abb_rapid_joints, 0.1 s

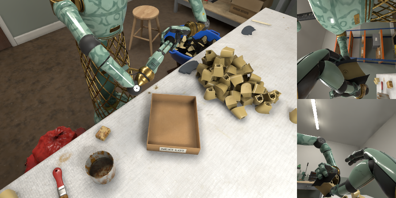R joints 79 12 42 46 61 -89 -102, 410 27 241, -41 89 -19, 42 37 83, 68, tips 13 -1 104, 18 80 105, 3 80 105. L joints 108 15 -5 75 -118 104 -14, 377 92 221, 18 -86 -48, 68 46 -57, 38, tips 13 -8 104, 18 -60 105, 3 -58 105. Torso joints 683. Camera 852 -473 716, -47 45 -76, 69 72 0
T_ROB_R: MoveAbsJ [79.3,12.0,42.4,45.9,60.7,-88.6,-102.2], vmax, fine, tool0;
T_ROB_R: g_MoveTo 67.9;
T_ROB_R: Set_thumb [12.6,-0.8,104.3];
T_ROB_R: Set_index [17.6,79.7,105.3];
T_ROB_R: Set_middle [3.5,79.7,105.2];
T_ROB_L: MoveAbsJ [108.2,14.9,-5.1,74.9,-118.4,104.1,-13.9], vmax, fine, tool0;
T_ROB_L: g_MoveTo 37.8;
T_ROB_L: Set_thumb [12.7,-8.5,104.5];
T_ROB_L: Set_index [18.1,-60.0,105.1];
T_ROB_L: Set_middle [3.5,-57.8,105.0];
Set_torso [683.3];

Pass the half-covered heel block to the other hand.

T_ROB_R: MoveAbsJ [80.0,12.9,42.3,48.0,60.6,-88.2,-103.1], vmax, fine, tool0;
T_ROB_R: Set_thumb [12.8,-1.1,104.3];
T_ROB_R: Set_index [17.5,79.8,105.2];
T_ROB_R: Set_middle [3.5,79.9,105.2];
T_ROB_L: MoveAbsJ [108.3,14.7,-5.0,75.2,-118.2,103.8,-14.1], vmax, fine, tool0;
T_ROB_L: g_MoveTo 22.9;
T_ROB_L: Set_thumb [12.7,-17.0,103.8];
T_ROB_L: Set_index [17.8,-54.7,104.0];
T_ROB_L: Set_middle [3.6,-55.4,104.4];
